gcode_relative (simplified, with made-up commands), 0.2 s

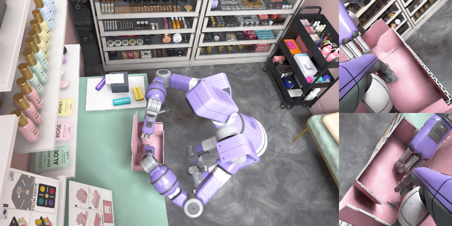R 454 -109 893, 6 -42 -90, 29 87 -39, 81, tips 15 -1 124, 21 95 126, 4 95 125, -12 95 122. L 469 50 837, 7 -3 -100, 17 99 -1, 73, tips 15 -2 124, 21 -87 126, 4 -94 125, -12 -95 122. Base. Camera 566 588 2180, -17 -51 -84, -98 18 8

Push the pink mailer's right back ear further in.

T1 G91 G1 X-10.3 Y-10.1 Z18.1 A0.0 B0.0 C0.0 S80.2
T2 G91 G1 X0.0 Y0.0 Z0.0 A0.0 B0.0 C0.0 S77.5
